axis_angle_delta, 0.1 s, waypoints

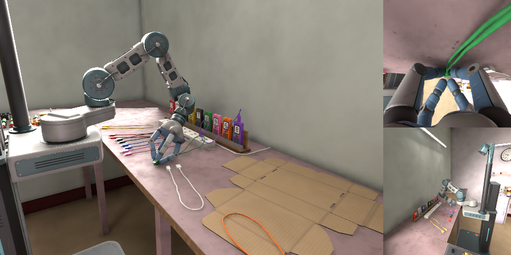R 343 -129 26, -70 -31 -64, -13 -83 54, 14, tips 0 -21 156, 21 0 156, 0 12 154, -12 0 154. Base. Camera -41 -921 416, 54 79 -30, 83 -56 1

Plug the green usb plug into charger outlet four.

position: 0.0 0.0 0.8; rotation: -0.54 -0.29 0.79 0.3; gripper: 0.0; thumb: 0.0 2.8 -1.8; index: -4.0 0.0 -3.1; middle: 0.0 -3.4 -2.8; ring: 3.4 0.0 -2.8
base: 0.0 0.0 0.0
